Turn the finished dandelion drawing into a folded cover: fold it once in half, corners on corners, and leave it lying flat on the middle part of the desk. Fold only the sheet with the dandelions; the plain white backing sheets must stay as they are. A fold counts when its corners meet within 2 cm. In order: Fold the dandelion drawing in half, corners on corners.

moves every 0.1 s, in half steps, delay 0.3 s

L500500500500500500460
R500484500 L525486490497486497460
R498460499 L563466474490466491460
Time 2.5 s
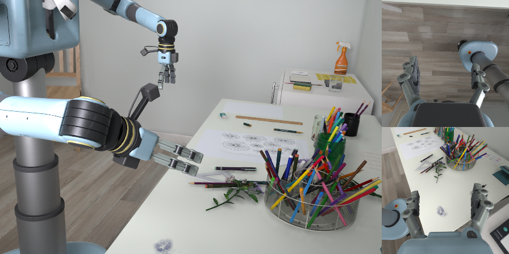C518 R496578433560549563573498432104e393552438 L481590641500600500473500404104e422513691

R498446499 L587454461486452490460
R500444500 L595450457487448488460
R500446500 L597450456487448488464
R498444499 L598450458487448488500
R500444500 L598450460487448486500
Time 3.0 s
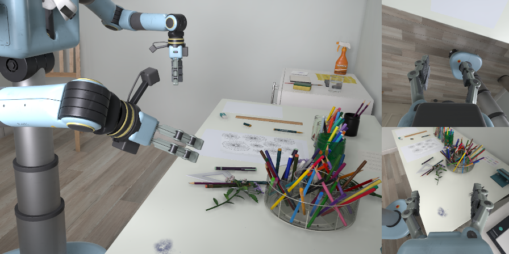C518 R496569433560550563573498432104e392551436 L495582636506600493499493400062e423528684

R500442500 L596450460487448486500
R498442501 L596450460487448486500
R498444499 L598448460487448486500
R500444500 L598446460487448486500
R500444500 L596448460487448486500
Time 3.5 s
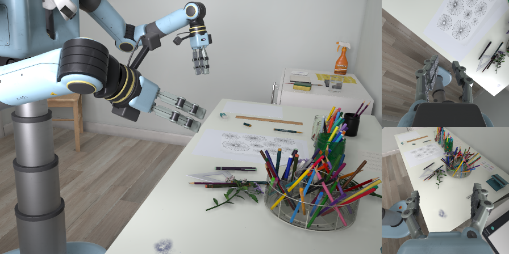C518 R496554433560550563573498432104e393547433 L522569625522597487544479413033e440547662

R500444500 L596448460487448486500
R498444499 L597446462487448486500
R498444499 L597446462487448486500
R498444499 L595448462487448486500
R499442502 L584452467489452487500
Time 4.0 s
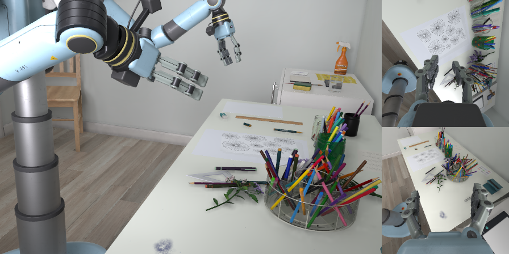C518 R496539433560550563573498432104e395542429 L548555615538592489575463446033e459547638

R499444502 L569458473492460490500
R499458502 L544472483496474493500
L519486493
R498496501 L504496501499498496500
hold
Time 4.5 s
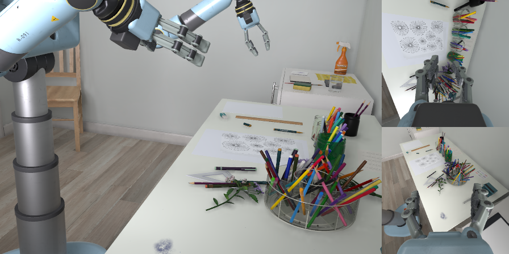C518 R496524433560549563573498432104e398536427 L570543606548588498586452485033e474535617

R500498500
hold
R500500500 L500500500
R498504501 L500504500
R498512501e500512500 L498512499e501514498
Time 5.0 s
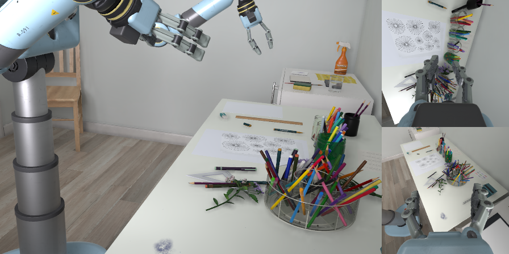C518 R496523433560549563573498432104e399535426 L571542606550587499586450487033e475534616

R500520500e502522499 L498520499e502524501
R500528500e502530499 L500528500e502532501
R500534500e501536498 L501534502e502536501
R500542500e501542498 L499542502e500544500
R500550500e498546499 L498548499e500548500
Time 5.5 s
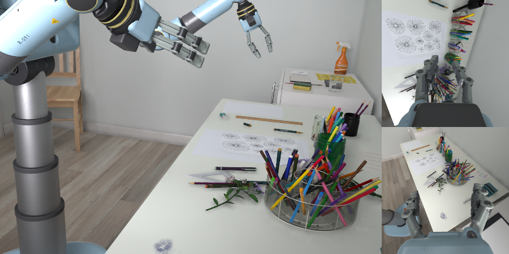C518 R496527433560549563573498432104e399538426 L571546606550587499586450487033e475537615

R498550499e496546499 L498550499e500548500
R498546499e499544498 L500548500e500546500
R498542499e501542498 L499542502e502544501
R499540502e501542498 L499540502e502542501
R499540502e501540498 L498540499e502542501
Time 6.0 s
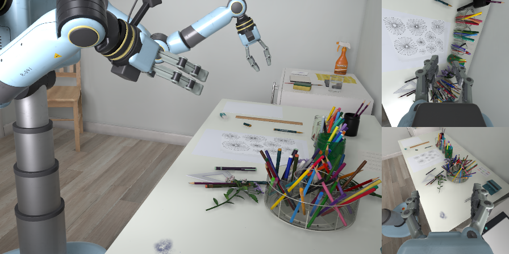C518 R496539433560549563573498432104e399549426 L571559606550587499586450487033e475549616

R498538499e501540498 L498538499e502542499
R498540499e501540496 L500540500e504544499
R500540500e501542496 L500540500e504542499
R499542502e501542498 L499542502e504544501
R499540502e501542496 L499540502e504544501
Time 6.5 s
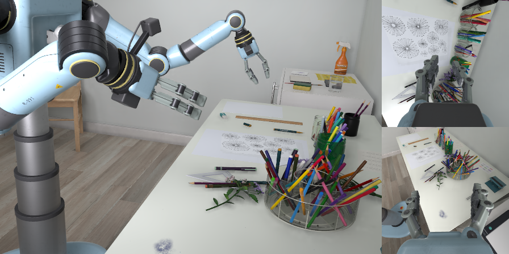C518 R496551433560549563573498432104e398561425 L571570606550587499586450487033e475561616

R498542499e501542496 L498542499e504546499
R498540499e501542496 L500540500500500500500e504544499
R498542499e499542496 L500542500e504546501
R500540500e501542496 L500540500e504544501
R500538500499500502500e501540496 L498540499e504544501
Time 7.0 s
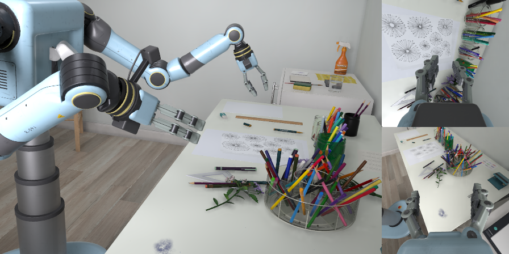C518 R496563433560549563573498432104e398572424 L571582606550587499586450487033e476574616

R499540502e499540496 L498540501e504544501
R498540501e497540495 L498540501e504544501
R498540499e497540495 L500540500e504544501
R500536500e498538493 L500536500e506542500
R500536500e498540493 L500536500e506542502
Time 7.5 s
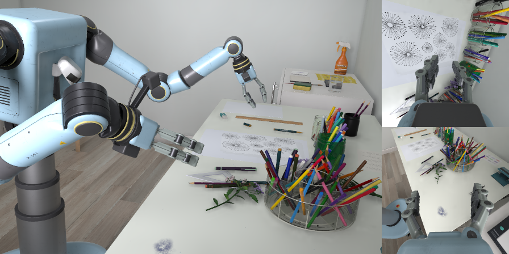C518 R496574433560550563573499432104e398583423 L571593606550587499586450487033e477586617

R500540500e496540493 L500540500e506546502
R500540500e496540493 L500540500e506546502
R499538502e496540493 L499538502e506544502
R498538501e496538493 L498538501e506544502
R498538499e496538493 L498538501e506544502
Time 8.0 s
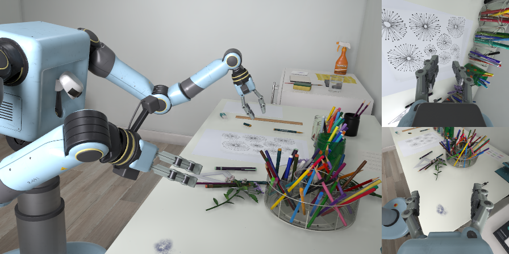C518 R496585433560550563573499432104e397594421 L571604606550587499586450487033e478598617

R498538499e496538493 L500538500e506544502
R500534500e496536491 L500534500e508542502
R499528502501500498500e496534491 L500528500e510540501
R498520499e498528491 L500520500e510534501
R498512499e500516494 L498510499e506520502
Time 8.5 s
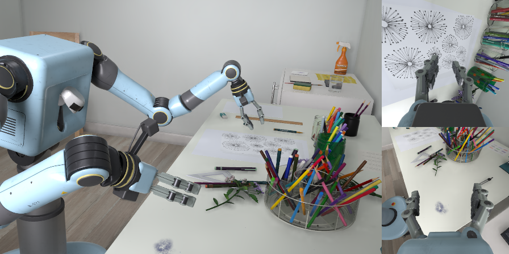C518 R496595433560550563573499432104e396605419 L571615606550587499586450487033e479611618

hold
hold
hold
hold
hold
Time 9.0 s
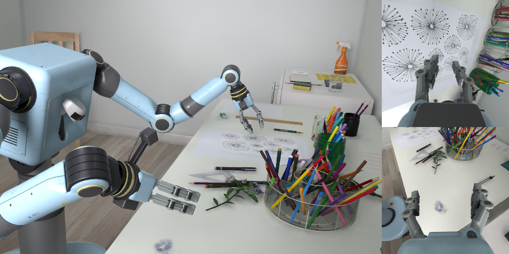C518 R496599433560550563573498432104e395610417 L571618606550586499586450487033e481618619

R498500501 L499500502 E500499
E501484
E504456
E507422
E510396
E511385
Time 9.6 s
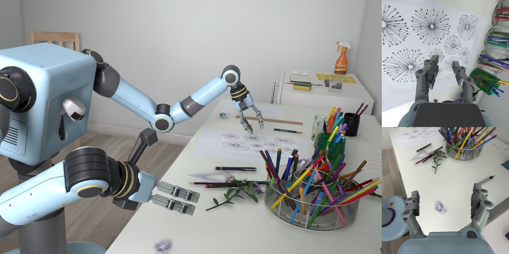C518 R496599433560550563573498432104e395610417 L571618606550587499586450487033e481618619

E510393
E507419
hold
hold
hold
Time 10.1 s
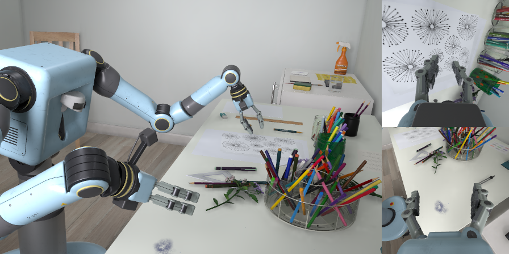C518 R496599433560550563573498432104e395610417 L571618606550587499586450487033e481618619

hold
hold
hold
hold
L504512501499498515500
L508524503501498528500
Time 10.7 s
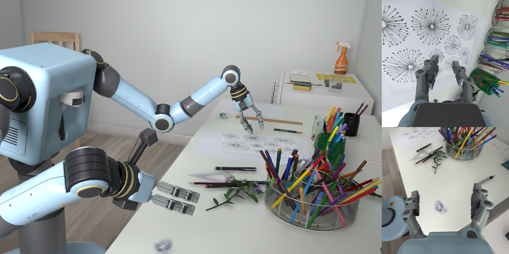C518 R496599433560550563573498432104e395610417 L571618606550587499586450487033e481618619

L510528501501500534500
L508528503501500534500
L508526503501500534500
L508526501501500534500
L508522501500500530500
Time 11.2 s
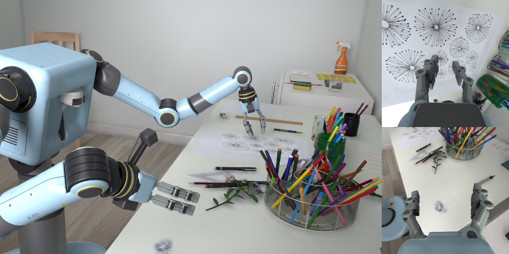C518 R496599433560550563573498432104e395610417 L574624607528596499595472487033e488608614

L506520502501500528500
L502518501502500520500
L500516500
L501516503500498500500
L501514503
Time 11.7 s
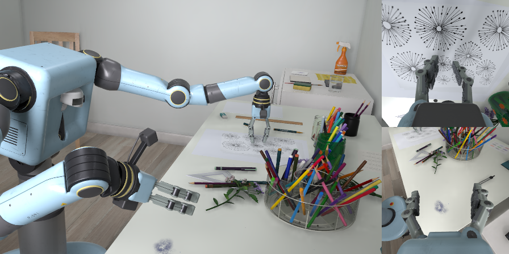C518 R496599433560550563573498432104e395610417 L575630607501600500599499487033e495589609

hold
hold
L499506502500500500467
L499508502
L499510502
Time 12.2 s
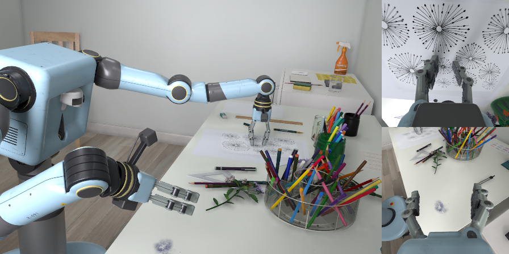C518 R496599433560550563573498432104e395610417 L576633607500600500599500488033e496585608

hold
L500510500
hold
hold
hold
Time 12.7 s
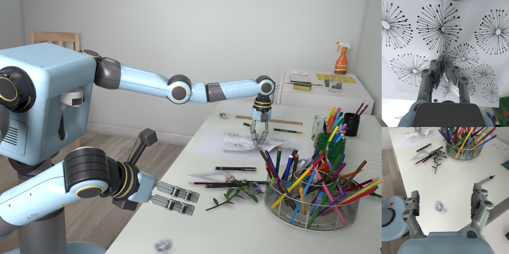C518 R496599433560549563573498432104e395610417 L576633607500600500599499488003e496585608

L497506501
L497492501
L500476500500500500500
L500456500499500491500
L499450502498500482500
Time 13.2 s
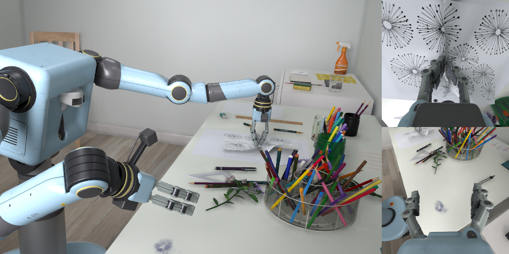C518 R496599433560550563573498432104e395610417 L576633607500600500599500488002e496585608

L497472501498500487500
L498490499
hold
hold
hold
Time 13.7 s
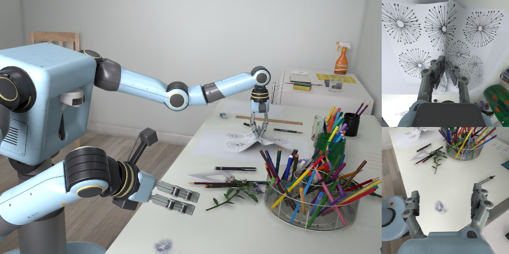C518 R496599433560550563573498432104e395610417 L575625607509600499599491488002e494592610

hold
L502486501498500487500
L502472501496500473500
L500466500496500469500
L500466500496500469500
L502466501496500467500
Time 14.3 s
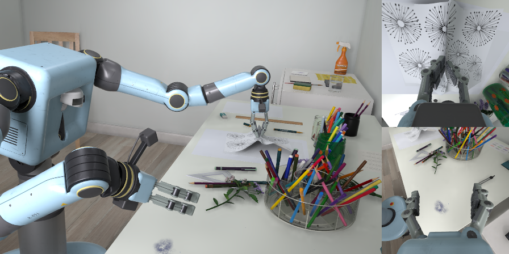C518 R496599433560550563573498432104e395610417 L576623607513599498598487488002e494594610

L502468501496500469500
L500478500496500482500
hold
hold
hold
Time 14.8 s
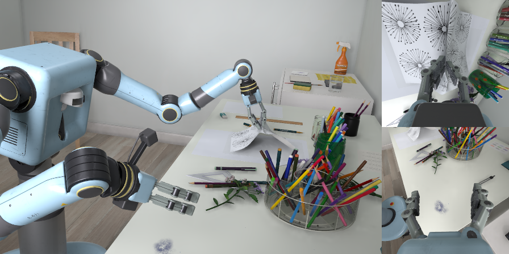C518 R496599433560550563573498432104e395610417 L576614607541591495590459489002e487608617

hold
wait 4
R500492500 L498492499501500498500
R498478499e501484503 L498478499e498482499
R497460501e503468505 L498460499e496460499
R497448501499500497500e506458508 L497446501e496446499
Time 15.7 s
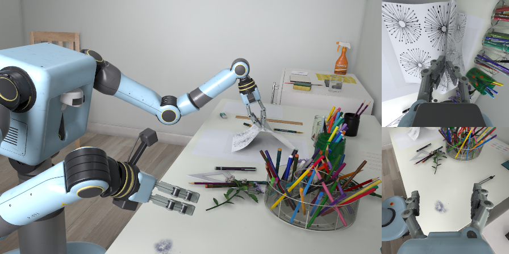C518 R496599433560550563573498432104e395610417 L576613607543590495589456489002e487609618

R499448502e508458509 L497448501e497446497
R500454500500500500500e508460509 L500454500e494450498
R500458500e506462508 L500460500e494452498
R500466500e503464510 L500468500e492456497
R500480500e501470511 L500480500e490464499
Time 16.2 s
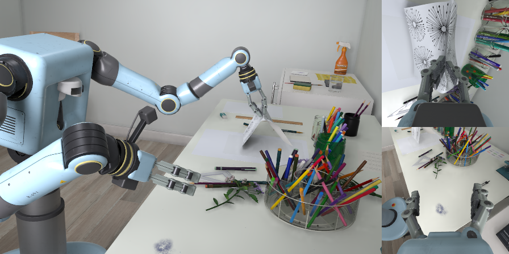C518 R496587433560549563573497432104e396602419 L576601607544590495589456489002e486598617

R500494500499500502500
L500500500
L500502500
hold
hold
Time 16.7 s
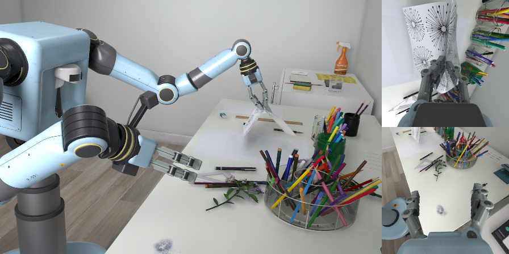C518 R496582433560550563573498432104e397594421 L576596607544590495589456489002e484588616

hold
hold
hold
hold
hold
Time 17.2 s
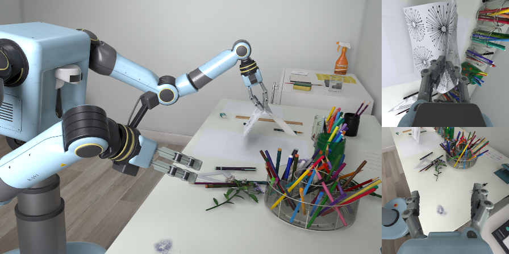C518 R496582433560550563573498432104e397594421 L576596606544590495589456489002e484589616

hold
hold
L502498501496500480500
L504496499495500458500
L502496501494500449500
L503494499492500449500
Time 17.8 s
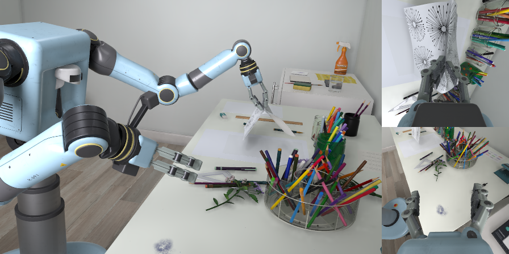C518 R496582433560550563573498432104e397594421 L576596607544590495589456489002e484588616

L503496499492500449500
L503498499494502449500
L503500499494502449500
L503504499492500449500
L503506499492500449500
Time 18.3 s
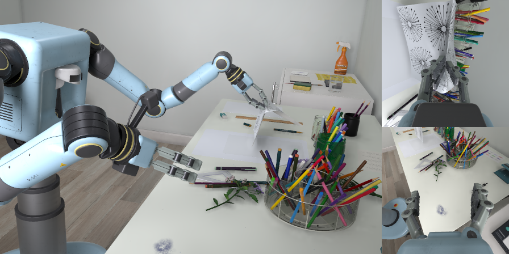C518 R496582433560550563573498432104e397594421 L577595606577563491563422492002e470606627

L496510499495500452500
L478526501498500470500
L463540504
L451542507500500500500
L447538507502500507500
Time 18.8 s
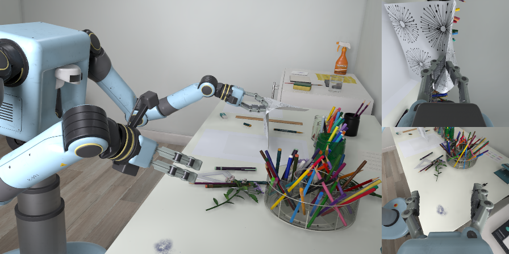C518 R496582433560550563573498432104e397594421 L578596606597523488523403497002e453618633

L447540507501500515500
L449544508502500520500
L453548507502500526500
L460550505504500531500
L469548504505500535500
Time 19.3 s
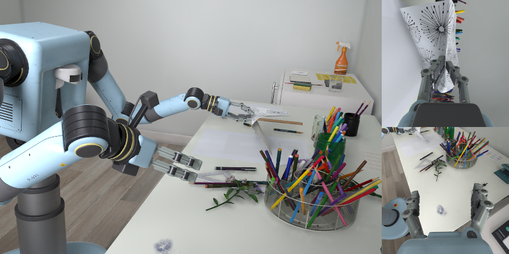C518 R496581433560550563573498432104e397594421 L565607607597523488523403497002e440623640

L475546504504500537500
L480542504504500537500
L482538502504502537500
L485532499504502533500
L489524501502500524500
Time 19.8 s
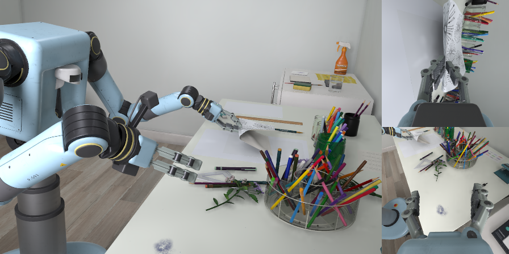C518 R496582433560550563573498432104e397594421 L555620609586549490549413494002e437622644

L496512501502500513500
hold
L500498500
hold
hold
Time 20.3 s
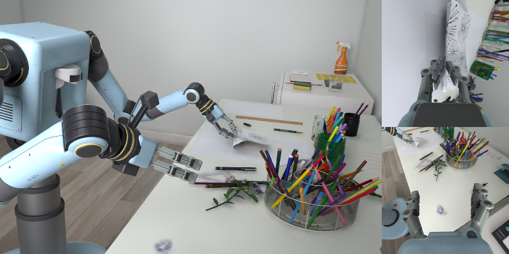C518 R496582433560550563573498432104e397594421 L552628609572569491569428491002e443621641

hold
hold
hold
hold
hold
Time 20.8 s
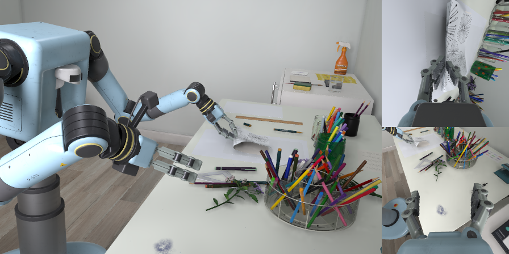C518 R496582433560550563573498432104e397594421 L552628609571570491569428491002e443621641

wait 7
L497498501500500500524
hold
L497498501
L498496499
L494496500
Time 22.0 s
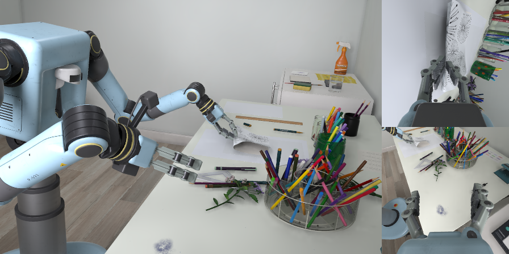C518 R496582433560550563573498432104e397594421 L551628609571569491569428491004e443621641

L489492501
L473480504501500504500
L460464505501500509500
L456452506502500513500
L460448505501500515500
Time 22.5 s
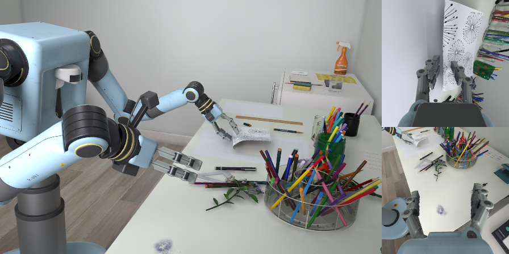C518 R496582433560550563573498432104e397594421 L550627609571570491569428491027e442621642

L478464503501500511500
L493486502
hold
hold
hold
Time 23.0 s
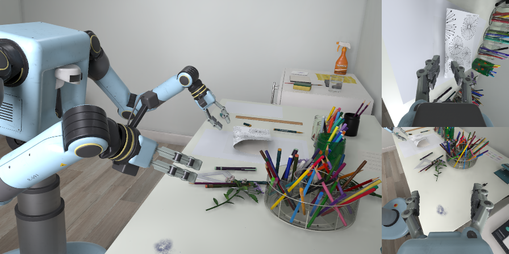C518 R496581433560550563573498432104e397594421 L540616610564576492575435490027e445616649

hold
hold
hold
L509496499516526501540
L518494496535552501540
R500500500 L521494494542560501540
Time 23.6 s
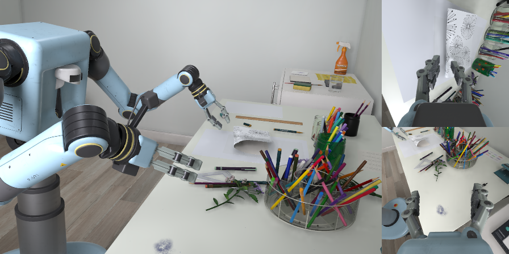C518 R496582433560550563573498432104e397594421 L540616610564577492576436490027e446616649

L518494496542560501540
L520492496542562501540
L520494496542562501540
L518494496542562501531
L518494498542562501500
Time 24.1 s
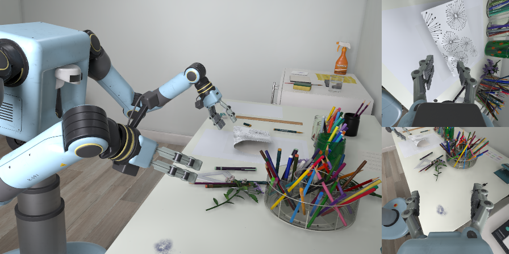C518 R496582433560550563573498432104e397594421 L545615609559580489563446443060e452614645

L520492496542562501500
L520494496542560501500
L520494496542560501500
L520498498540556501500
L520520498525536500500
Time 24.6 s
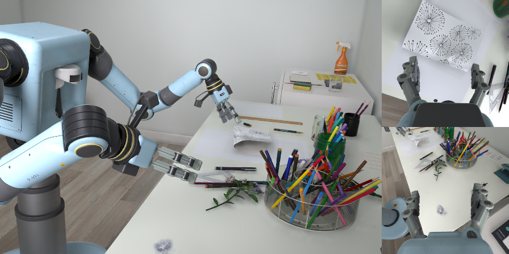C518 R496582433560550563573498432104e397594421 L550614609551586489516479404104e460612637

L520546498
L513560498
L506558500
L500552500
L497546501
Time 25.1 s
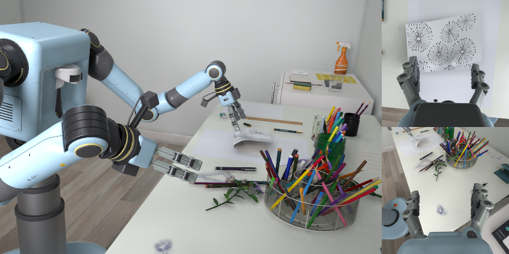C518 R496582433560550563573498432104e397594421 L556618608546588494477505403104e465611629

L497540501
L500534500
L500522500
hold
L497508501
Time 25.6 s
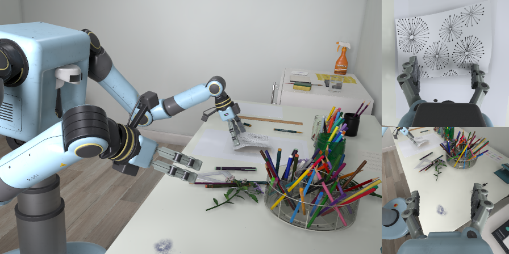C518 R496582433560550563573498432104e397594421 L557632608547588494478505403104e460615628

hold
hold
hold
hold
hold
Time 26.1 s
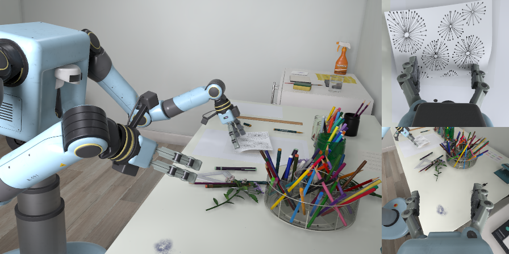C518 R496582433560550563573498432104e397594421 L557634608547588494478505403104e459616628

hold
hold
L499484502
L499458502
L500428500
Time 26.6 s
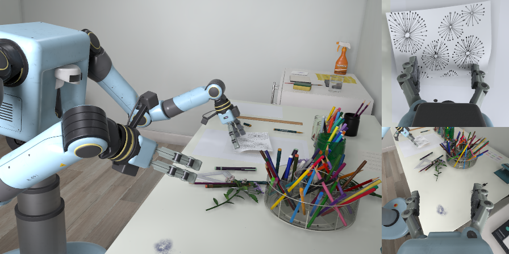C518 R496582433560550563573498432104e397594421 L557634608547588494478505403104e459616628

L494416500
L489408501499500496500
L485408501499500489500
L480416504498500487500
L480430504498500487500
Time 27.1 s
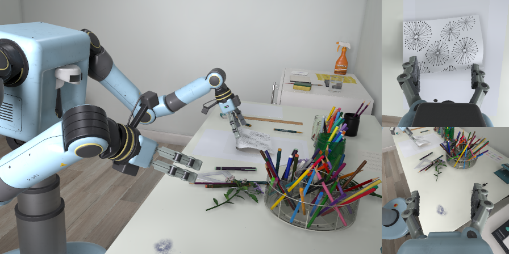C518 R496582433560550563573498432104e397594421 L556621608547588494478505403104e464612629

L487458502
hold
hold
hold
hold
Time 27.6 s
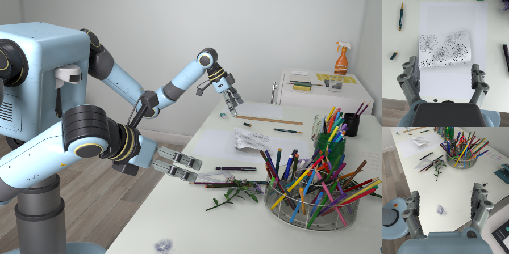C518 R496581433560550563573498432104e397594421 L552602609556583494479507402104e466608633

L508534515501500504500
L515568530501500511500
L519584536501500515500
L518580534502500513500
L510572520
